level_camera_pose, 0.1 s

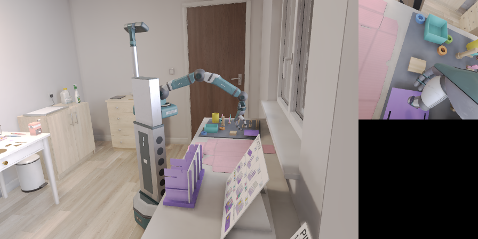R 455 604 1785, 39 82 -43, -57 57 58, 28, tips 15 25 124, 21 68 125, 4 68 126. Base. Camera 669, -1 28 96, 100 5 0
R614651696539582457443557558028t500500500i500500500m500500500 B500500500

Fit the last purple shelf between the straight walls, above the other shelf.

R614656696539582457443557558028
